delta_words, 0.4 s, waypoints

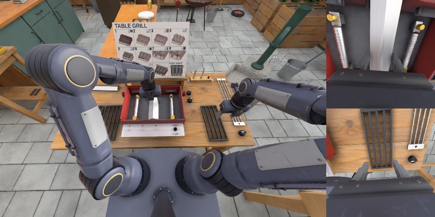R 328 540 288, 0 100 0, 100 0 5, 68. L -58 578 406, 11 99 1, 99 -11 2, 56. Base. Camera 1504, 0 85 53, 100 0 0

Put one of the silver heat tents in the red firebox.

R right 0 tipaway 0 L left 4 down 8 tipleft 1 close 10 B500500500
